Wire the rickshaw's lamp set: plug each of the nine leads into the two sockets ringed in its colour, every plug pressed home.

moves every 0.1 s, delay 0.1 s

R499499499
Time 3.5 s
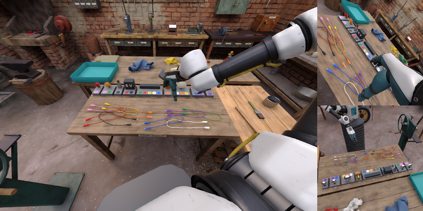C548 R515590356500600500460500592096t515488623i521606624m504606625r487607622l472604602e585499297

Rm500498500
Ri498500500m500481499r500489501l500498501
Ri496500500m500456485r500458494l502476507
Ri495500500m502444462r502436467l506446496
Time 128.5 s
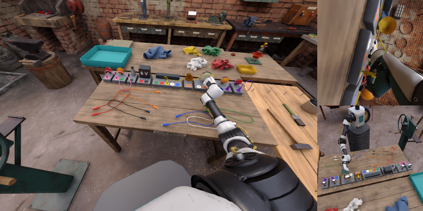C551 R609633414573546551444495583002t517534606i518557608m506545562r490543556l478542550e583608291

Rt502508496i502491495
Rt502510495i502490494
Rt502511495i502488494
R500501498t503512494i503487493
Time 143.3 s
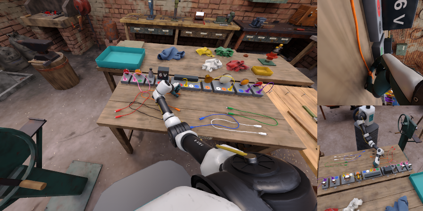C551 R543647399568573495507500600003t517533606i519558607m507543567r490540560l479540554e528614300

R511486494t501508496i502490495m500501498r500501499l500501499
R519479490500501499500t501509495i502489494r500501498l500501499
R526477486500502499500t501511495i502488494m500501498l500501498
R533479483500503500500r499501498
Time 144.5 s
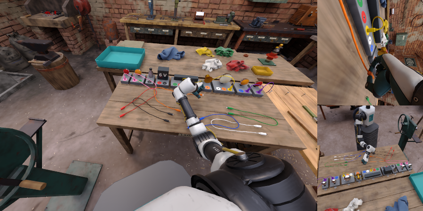C551 R580633383567574487519500598002t517534606i520557609m507545563r490542556l478542551e559619291

R543493484499504500500
R544493484500503500500
R544493484
R544494484500501500500
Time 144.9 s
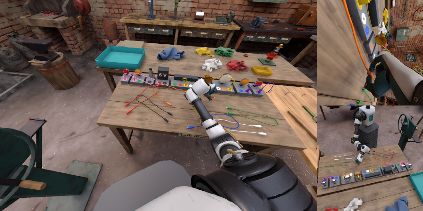C551 R598631377566573483524500597002t519534606i521557608m507545563r490542556l478542551e578614286

R543494485
R540494486
R536494487
R528495490
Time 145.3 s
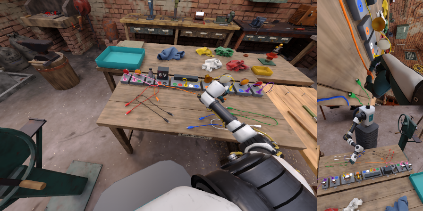C551 R618629370566573482525500597002t519534606i521557608m507545563r490542556l478542551e606592278

R521495493
R511496495
R503497498
Re502489502
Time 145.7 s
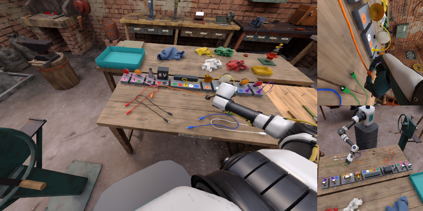C551 R625629368566573483525500597002t519534606i521557608m507545563r490542556l478542551e614573279

hold
hold
hold
hold
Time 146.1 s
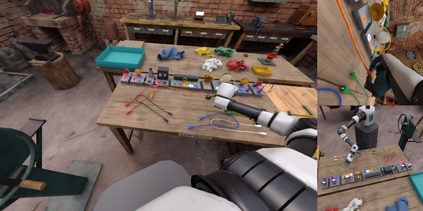C551 R625628368566573483525500597002t519534606i521557608m507545563r490542556l478542551e615570279

hold
hold
B497496500
B493490500
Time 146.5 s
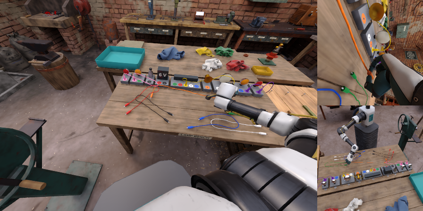C551 R625628368566573482525500597003t519534606i521557608m507545563r490542556l478542551e616570279

B489483500
B485477500
B481472500
B479469500
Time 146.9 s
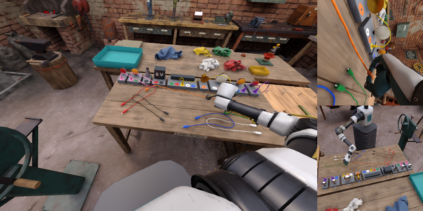C551 R626629368566573482525501597003t519534606i521557608m507545563r490542556l478542551e614570279

B478467500
B478467500
B479469500
B481472500
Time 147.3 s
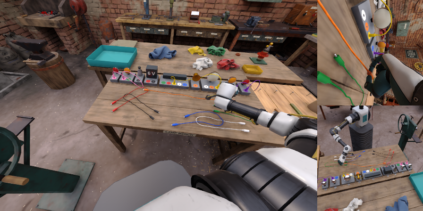C551 R625629368566573482525500597003t519534606i521557608m507545563r490542556l478542551e613570280

B484475500
B487481500
B491487500
Rt503511495i501487491
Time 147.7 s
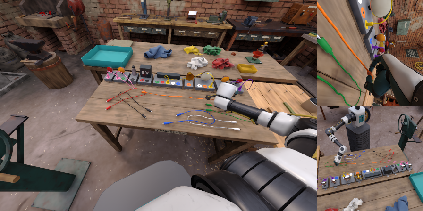C551 R624629368566573483525500597003t519534606i521557608m507545563r490542556l478542551e614570279

hold
hold
Rt500512494i503489493
hold
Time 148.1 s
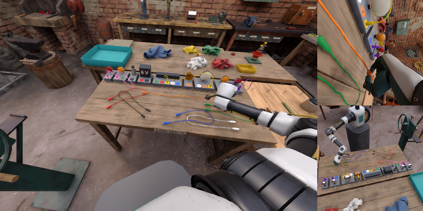C551 R625628368566573483525500597003t522533607i519556607m507545563r490542556l478542551e615570279

hold
hold
hold
hold
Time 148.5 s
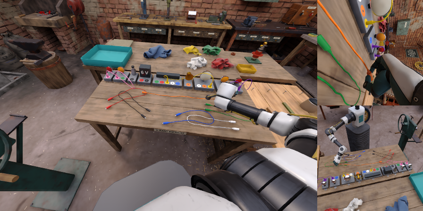C551 R625629368566573482525500597003t522533607i519556607m507545563r490542556l478542551e615570279

hold
hold
Rt498512494
hold
hold
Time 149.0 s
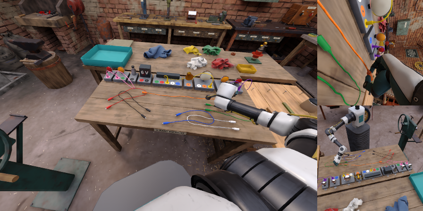C551 R625628368566573483525500597003t521533607i519556607m507545563r490542556l478542551e615570279

hold
hold
hold
hold
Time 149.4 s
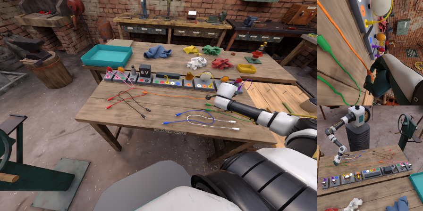C551 R625628368566573483525500597003t521533607i519556607m507545563r490542556l478542551e615570279

R496498500
R488499502501500501500
R474504504504502505500
R464505507508504509500t498512494i502488493
